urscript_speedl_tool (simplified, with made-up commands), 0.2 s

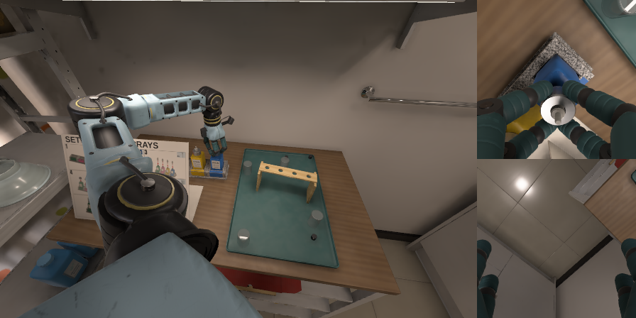R 505 250 40, 0 100 0, -58 0 82, 112, tips 19 -66 131, 19 66 131, -19 66 131, -19 -66 131. L -92 481 560, 0 100 -1, 60 0 -80, 7, tips 19 13 130, 19 -11 130, -19 -6 130, -19 8 130. Base. Head 55 43. Camera 605, 0 68 73, 100 0 0

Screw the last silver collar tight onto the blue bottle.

right: speedl(in_tool([0.000, 0.000, 0.000, 0.00, 0.00, 0.00]), a=5)
right: rq_move(0)
right: set_thumb([0.000, 0.000, 0.000])
right: set_index([0.000, 0.000, 0.000])
right: set_middle([0.000, 0.000, 0.000])
right: set_ring([0.000, 0.000, 0.000])
left: speedl(in_tool([0.001, -0.001, -0.003, -0.01, 0.02, 1.92]), a=5)
left: rq_move(255)
left: set_thumb([0.000, 0.000, 0.000])
left: set_index([0.000, 0.000, 0.000])
left: set_middle([0.000, 0.000, 0.000])
left: set_ring([0.000, 0.000, 0.000])
set_base([0.000, 0.000, 0.00])
set_head([0.00, 0.00])
